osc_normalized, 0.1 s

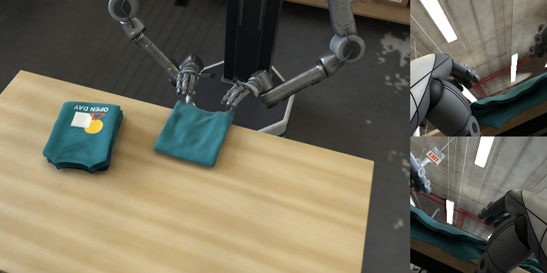R 568 -64 790, 93 25 -26, 27 0 96, 104, tips 9 -10 133, 25 113 135, 6 112 136, -12 114 131. L 568 72 792, 93 -26 -26, -27 -1 -96, 104, tips 9 10 133, 25 -112 134, 7 -113 135, -12 -113 131. Base. Camera 1490 297 1908, -57 -19 -80, -31 95 0

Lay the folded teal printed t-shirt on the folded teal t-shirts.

[0.044, -0.001, 0.003, -0.004, -0.028, 0.001, -1.00, 0.000, 0.000, 0.000, 0.000, 0.000, 0.000, 0.000, 0.000, 0.000, 0.000, 0.000, 0.000, 0.041, -0.001, -0.001, 0.001, -0.026, 0.007, -1.00, 0.000, 0.000, 0.000, 0.000, 0.000, 0.000, 0.000, 0.000, 0.000, 0.000, 0.000, 0.000, 0.000, 0.000, 0.000]
